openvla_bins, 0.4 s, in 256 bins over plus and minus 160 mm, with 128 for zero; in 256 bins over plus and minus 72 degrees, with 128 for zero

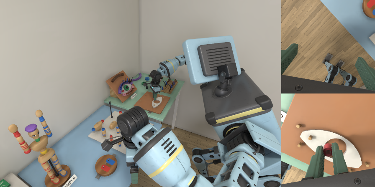R 119 35 1231, 0 85 53, -31 -51 81, 16. L -25 257 527, -1 85 53, -8 -52 85, 110. Base. Camera 1492, -1 -85 -53

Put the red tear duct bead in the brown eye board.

125 152 110 128 128 129 0 128 128 128 128 128 128 255 128 128 128
